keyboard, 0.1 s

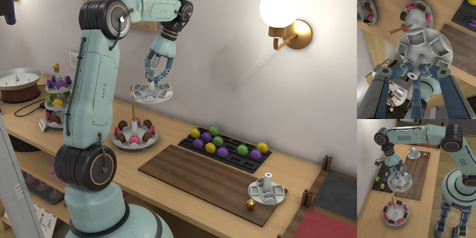R -99 485 1203, -39 92 -11, 68 20 -70, 18, tips 0 -19 147, 12 7 146, -16 10 147. Base. Camera 1656, -1 48 88, 100 1 0

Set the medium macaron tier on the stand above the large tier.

> a15 r6 w16 q1 x15
